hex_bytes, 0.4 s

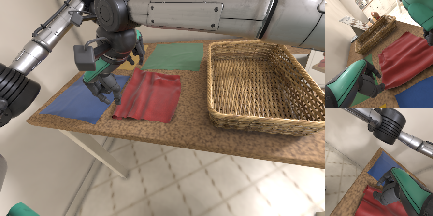R -176 239 263, 0 100 -1, -98 1 22, 8, tips 15 31 124, 15 65 126, 6 43 73, -10 40 65, -21 39 58. L -134 235 465, 0 100 0, -98 0 21, 8, tips 15 -31 124, 15 -64 125, 7 -43 73, -10 -40 63, -21 -39 59. Base. Head 22 28. Camera 1097, -10 74 67, 99 14 0

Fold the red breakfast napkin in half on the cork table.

8097E0705800800800EC18008008008008008007FE8008238008008007FC7FD80E7FE7DA708800800800EA6800800800800800800800800800801802812800800800800800800800800
